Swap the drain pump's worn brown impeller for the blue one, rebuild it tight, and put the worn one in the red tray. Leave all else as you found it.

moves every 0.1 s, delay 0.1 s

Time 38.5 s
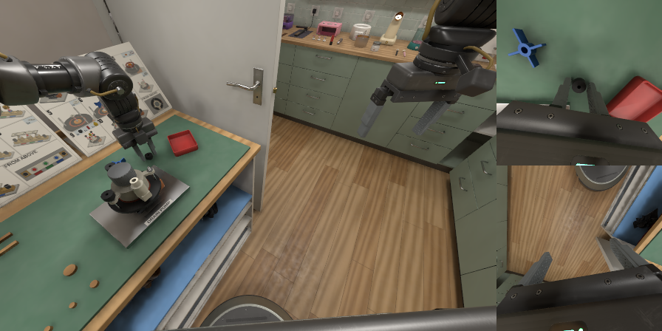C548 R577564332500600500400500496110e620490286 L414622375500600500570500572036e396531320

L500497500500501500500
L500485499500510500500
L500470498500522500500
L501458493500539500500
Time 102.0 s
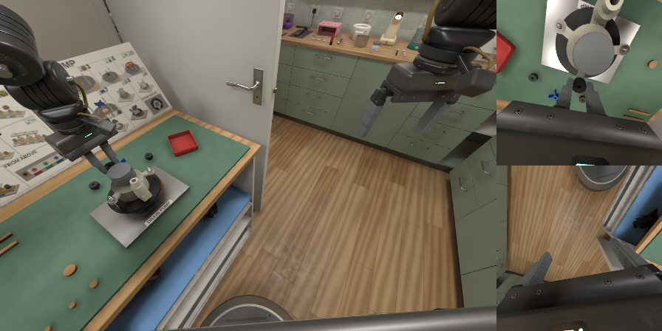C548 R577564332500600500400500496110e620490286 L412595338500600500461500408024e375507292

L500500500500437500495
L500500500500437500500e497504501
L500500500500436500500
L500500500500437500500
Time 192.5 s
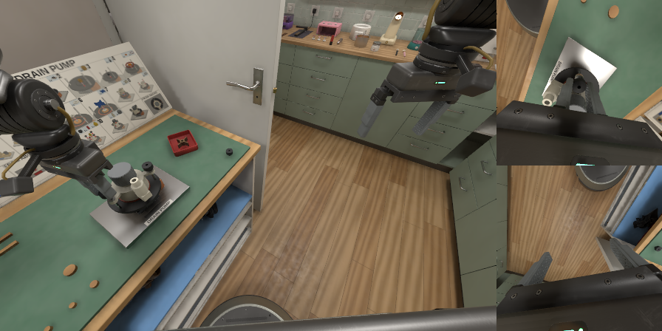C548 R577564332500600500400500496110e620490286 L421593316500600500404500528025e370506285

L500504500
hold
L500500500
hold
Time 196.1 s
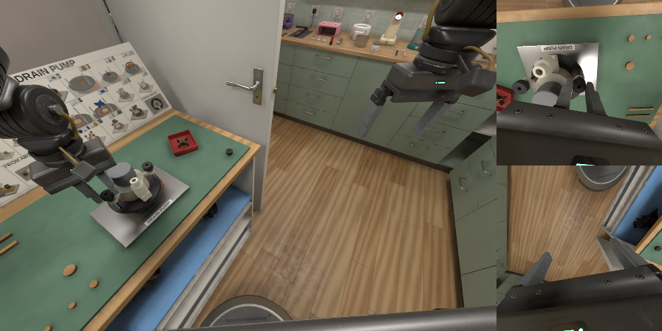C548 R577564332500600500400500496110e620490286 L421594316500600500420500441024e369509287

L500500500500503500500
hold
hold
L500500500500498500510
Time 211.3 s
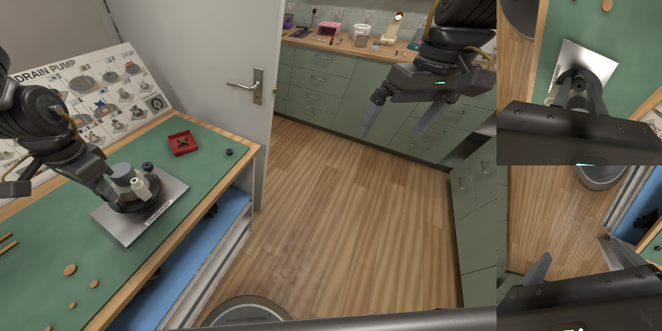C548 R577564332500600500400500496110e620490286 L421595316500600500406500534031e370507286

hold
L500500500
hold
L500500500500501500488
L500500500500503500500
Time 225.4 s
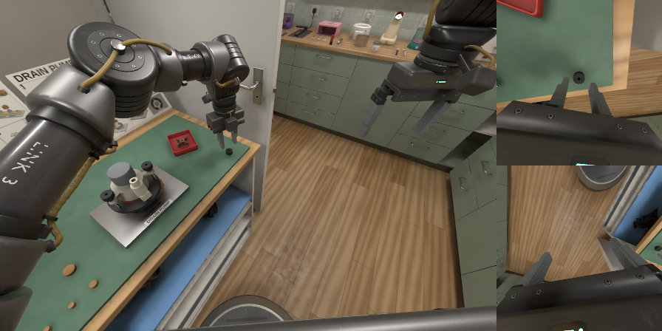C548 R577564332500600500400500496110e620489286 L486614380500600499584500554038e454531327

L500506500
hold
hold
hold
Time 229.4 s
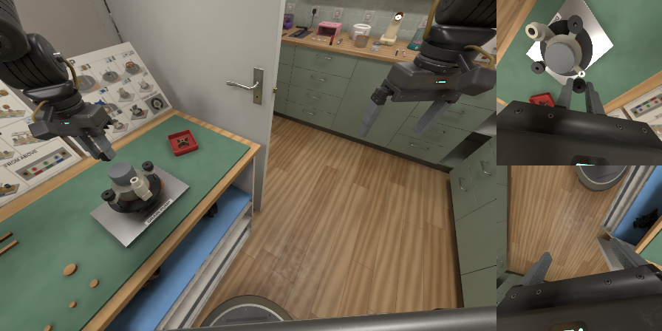C548 R577563332500600500400500496110e620490286 L413586338501600501400501496023e375506291

L501510500
L501503500
hold
hold
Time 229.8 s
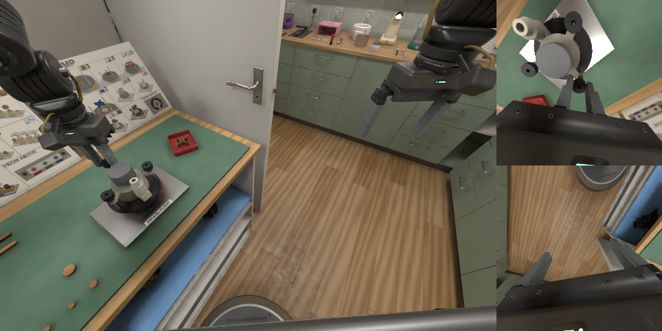C548 R577564332500600500400500496110e620490286 L413591338500600500400500494023e373509291

hold
hold
L500500500500499500500
hold
L500501499
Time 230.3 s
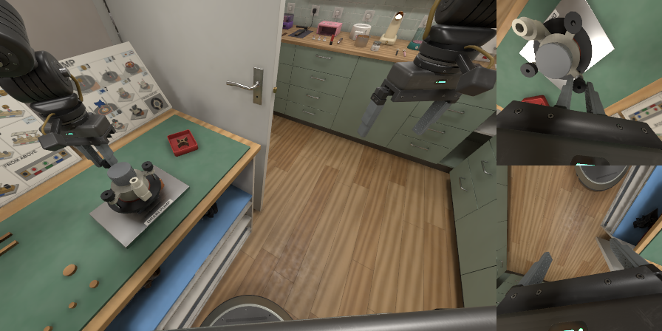C548 R577564332500600500400500496110e620490286 L412591338500600500400500494023e373509291

L500503499
L500505500
L500505500
L500504500
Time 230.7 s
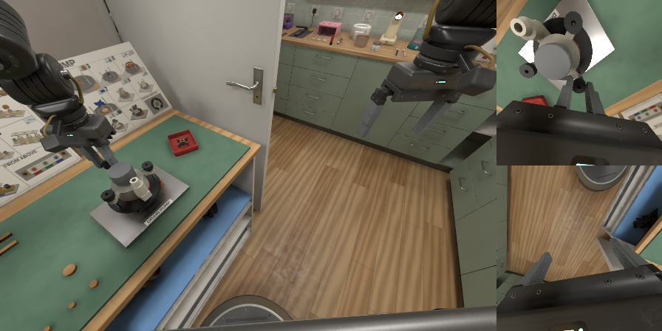C548 R577564332500600500400500496110e620490286 L412592337500600500400500493023e373509292

L500504500
L500503500
hold
L500500500
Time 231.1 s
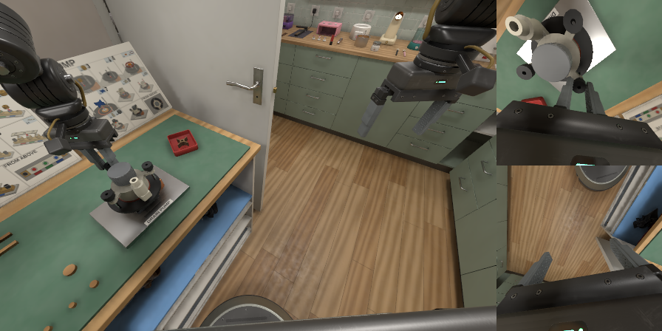C548 R577564332500600500400500496110e620489286 L412594338500600500400500493024e373510292

hold
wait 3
L500500500500502500500
L500500500500507500500
L500500500500528500500e503495499
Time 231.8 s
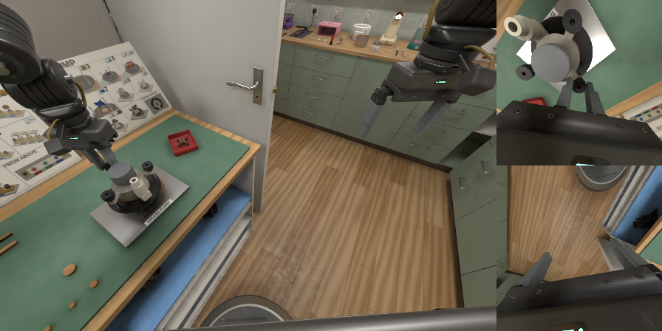C548 R577564332500600500400500496110e620490286 L412594338500600500400500495023e373510292

L500500500500549500500
L499500500500561500500
L500500500500563500500e503494499
L500500500500563501500
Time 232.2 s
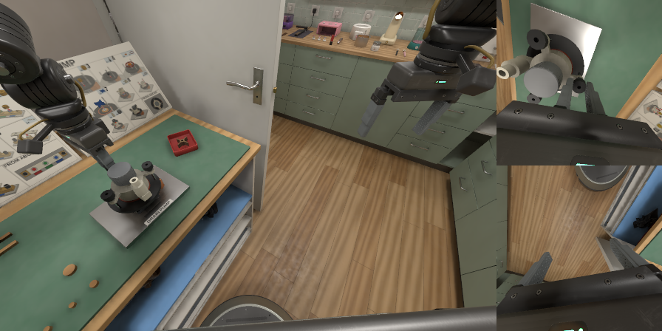C548 R577564332500600500400500496110e620489286 L412594338500600500420500559023e374509292

L500500500500563501500
L500500500500563500500e503495498
L500500500500563500500
L500500500500563500500
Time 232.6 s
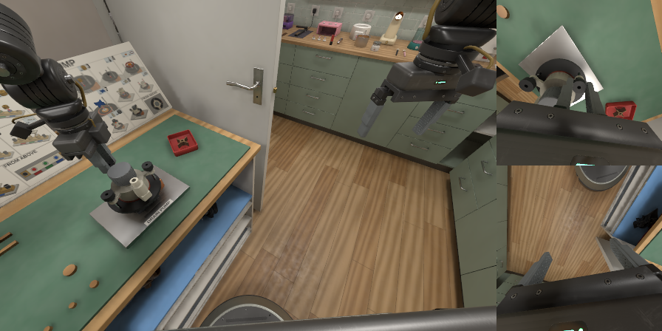C548 R577564332500600500400500496110e620489286 L412594338500600500496500600023e375506291

L500500500500563500500e498504501
L500500500500564500500
L500500500500564500500
L501500500500563500500e503495500
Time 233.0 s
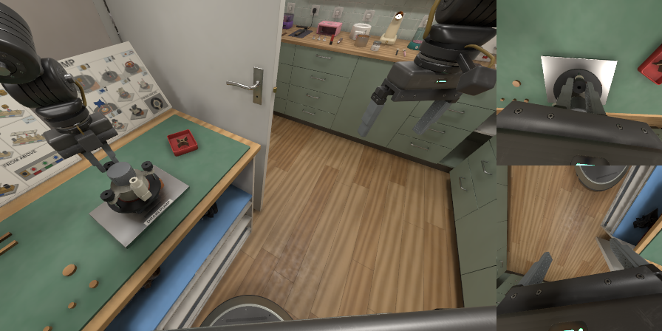C548 R577563332500600500400500496110e620489286 L412594338500600500576500565023e375507291

L501500500500563500500e501499501
L501500499500563500500
L500500499500563500500
L500500499500563500500
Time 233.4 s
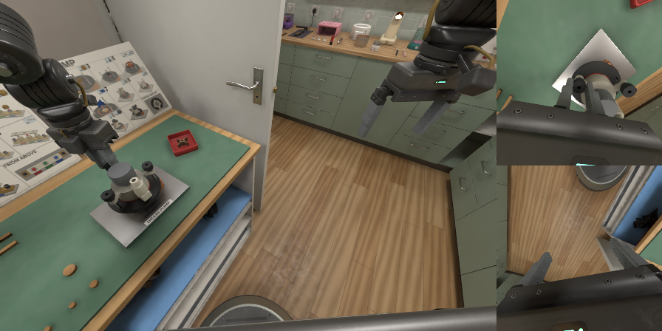C548 R577564332500600500400500496110e620490286 L413594338500600500598500481023e375506292

L500500499500564500500
L500500499500563500500e499502501
L500500499500563500500
L500500499500564500500
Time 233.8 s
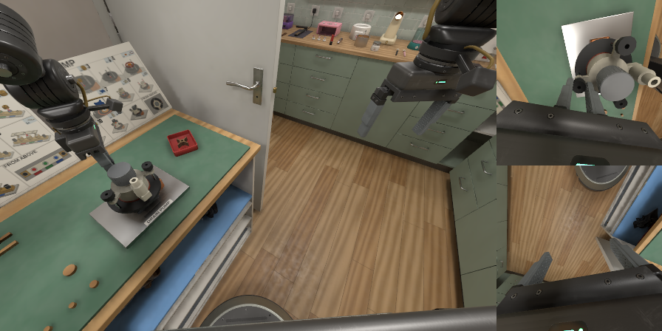C548 R577564332500600500400500496110e620490286 L413594338500600500547500412023e375506292

L500500499500564500500
L500500499500563500500
L500500499500559500500
L500500499500538500500
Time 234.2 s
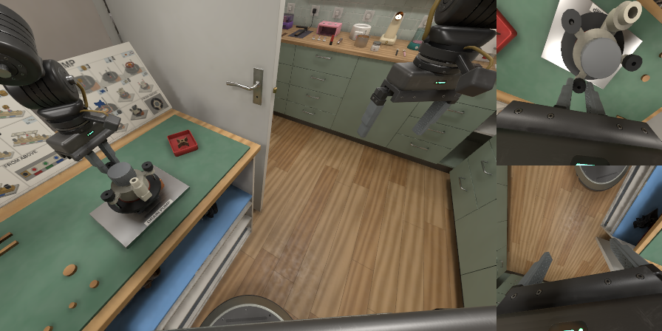C548 R577564332500600500400500496110e620490286 L413594338500600500460500408023e376506291

L500500500500516500500
hold
hold
hold
hold
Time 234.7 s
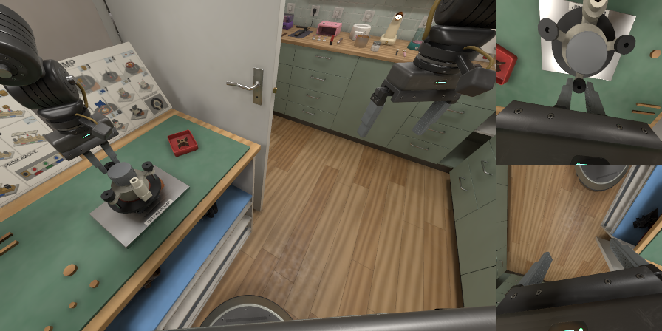C548 R577564332500600500400500496110e620490286 L413594338500600500440500420023e376505292

L500500500500498500510
L500500500500492500508
L500500500500472500500e500500500
L500500500500451500500
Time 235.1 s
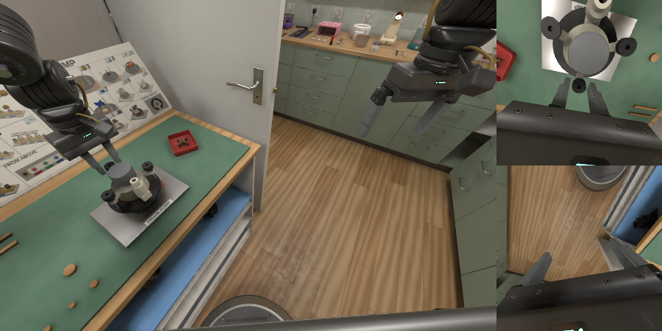C548 R577564332500600500400500496110e620490286 L413595338500600500447500415033e376505292

L500500500500439500500
L499500500500437500500e497505500
L499500500500437500500
L500500500500436500500
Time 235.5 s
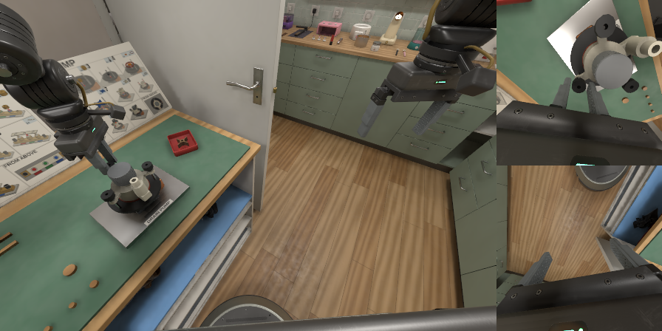C548 R577564332500600500400500496110e620489286 L412594338500600500528500404031e375507292

L500500500500437500500e498504501
L500500500500437500500
L500500500500438500500
L500500500500437500500e498504501
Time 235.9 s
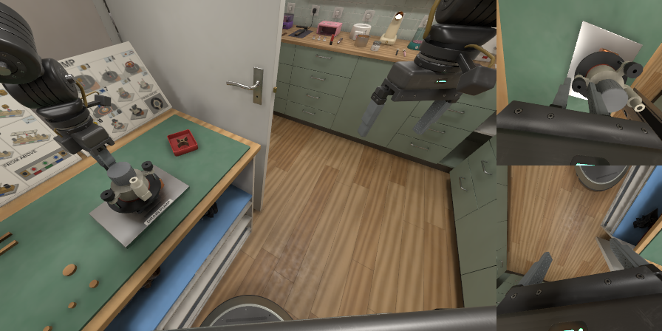C548 R577563332500600500400500496110e620489286 L413594338500600500593500462031e374509292

L499500500500437501500
L500499500500437501500
L500500500500437500500e499502501
L500500500500437500500e502495499
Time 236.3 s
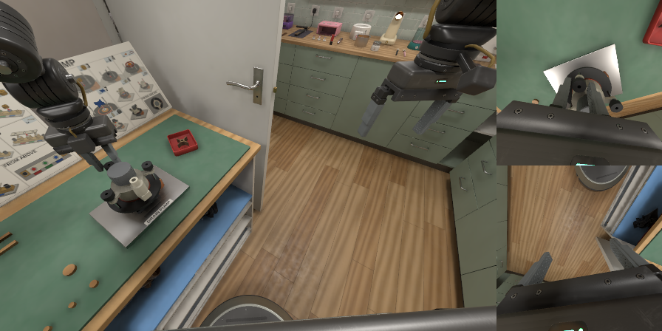C548 R577563332500600500400500496110e620489286 L412594338500600500587500549031e373511293

L500500500500437500500
L500499499500437500500e499500499
L500500500501436500500
L500500500500436500500
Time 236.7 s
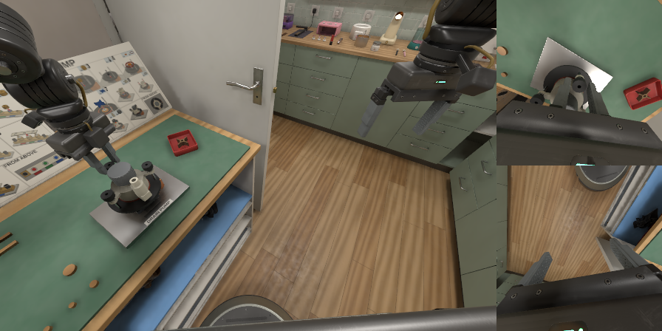C548 R577564332500600500400500496110e620490286 L412594338500600500516500599031e373510293

L500500499500437500500e502497499
L500500500500437500500e504492498
L500499500500437500500
L501499500500437500500e498502501
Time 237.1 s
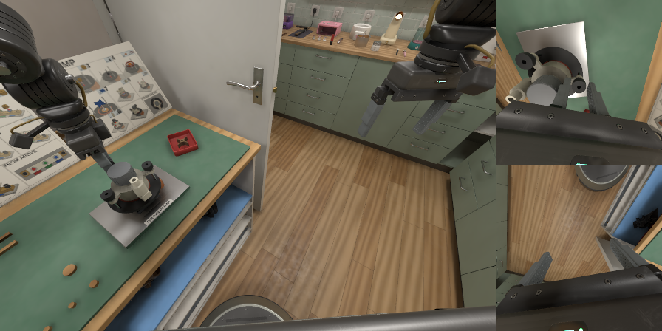C548 R577563332500600500400500496110e620489286 L412594338500600500433500574031e374510292

L500500500500437500500
L499501500500441500500
L500501500500462499500e498503499
L500500499500484500500
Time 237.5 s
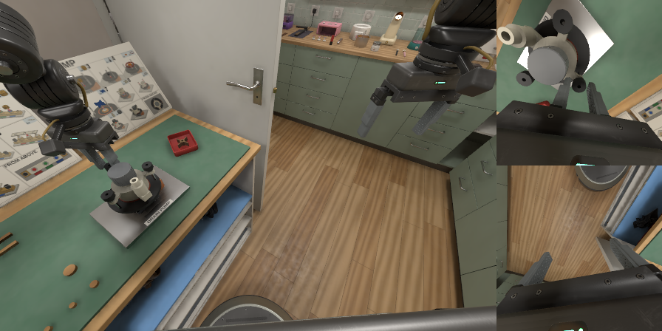C548 R577564332500600500400500496110e620490286 L412595338500600500400500499031e373512293

L500499499500497500500
hold
hold
L500500500500502500488
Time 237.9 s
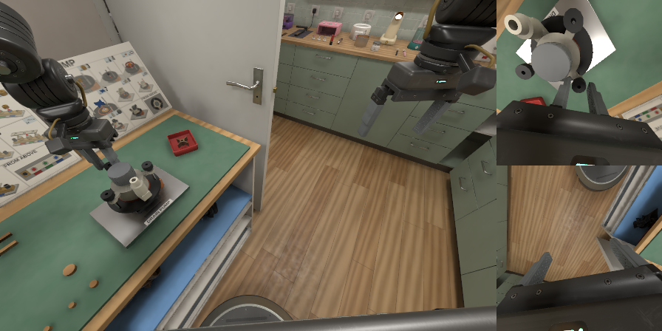C548 R577563332500600500400500496110e620489286 L412594338500600500400500493031e373511293

L500500500500508500500
L500500500500528500500
L500500500500549500500
L500500500500561500500e501495498
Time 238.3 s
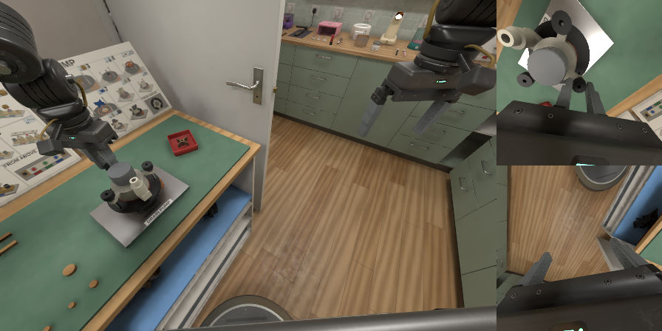C548 R577563332500600500400500496110e620489286 L412594338500600500402500519025e373511293

L500500500500563500500
L500500500500564500494e503493498
L500500500500563500500
L500500500500564500500
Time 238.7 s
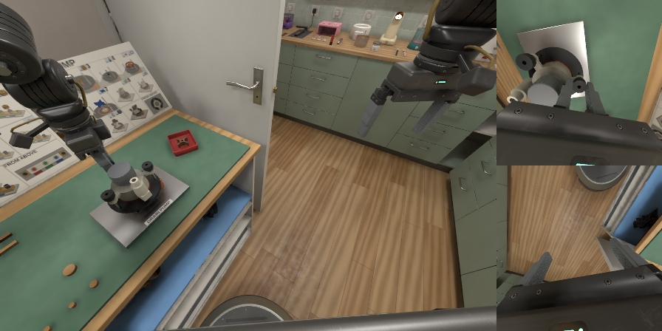C548 R577564332500600500400500496110e620489286 L412594338500600500453500588024e374509292

L500500500500563500500e503494499
L500500500500563500500
L500500500500563500500
L500500500500563500500e503495498
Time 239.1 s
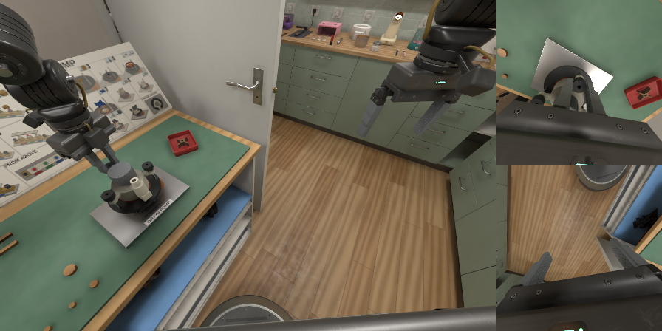C548 R577564332500600500400500496110e620490286 L412595338500600500540500592024e375507292

L500500499500564500500
L500500499500564500500e500500500
L500500499500564500500
L500500499500563500500
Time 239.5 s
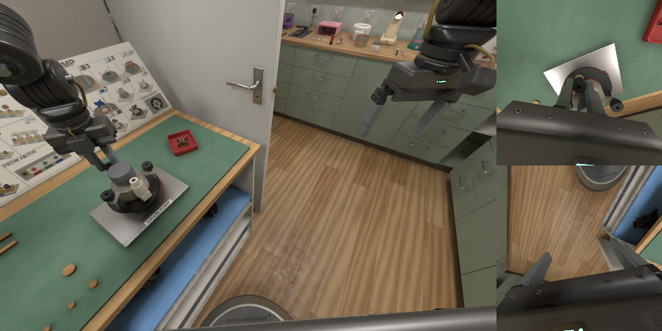C548 R577564332500600500400500496110e620490286 L412594338500600500597500525024e375506291

L500500499500563500500
L500500499500564500500
L500500499500563500500e498503500
L500500499500563500500
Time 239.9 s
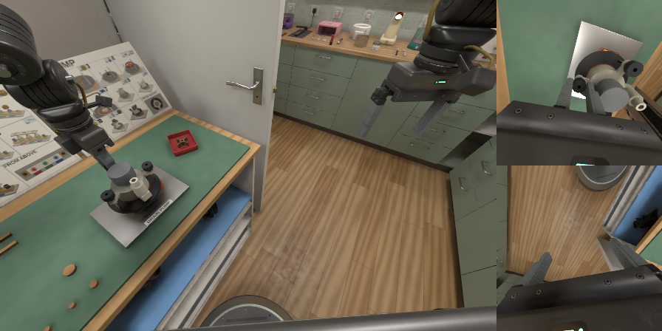C548 R577564332500600500400500496110e620490286 L412594338500600500580500441024e375506291

L500500499500564500500
L500500500500564500500
L500500500500563500500
L500500500500563500500e498503501
